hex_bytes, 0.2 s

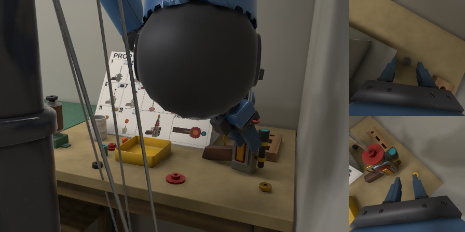R 167 240 653, 50 79 37, 59 0 -80, 31. L 211 309 1021, 3 90 44, 100 0 -6, 53. Base. Camera 356, 1 27 96, 100 -2 0

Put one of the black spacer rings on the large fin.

800800800800800800AA47F780081F7F280180E70B800800800
